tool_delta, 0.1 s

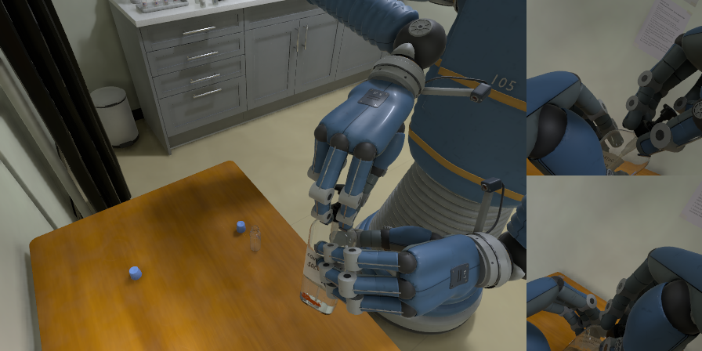R 137 403 336, -19 92 -34, -67 -37 -64, 17, tips 27 52 198, 41 89 199, 11 100 200, -19 69 90. L 129 468 309, -84 35 42, 54 40 74, 39, tips 27 -40 198, 37 -105 199, 7 -105 200, -22 -103 194. Camera 679, 0 69 72, 100 0 0

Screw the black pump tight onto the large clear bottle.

R500499499500500500485t502522493i499494498m499480491r500500500 L499499499501500499485t503477495i500513496m500506498r500504499
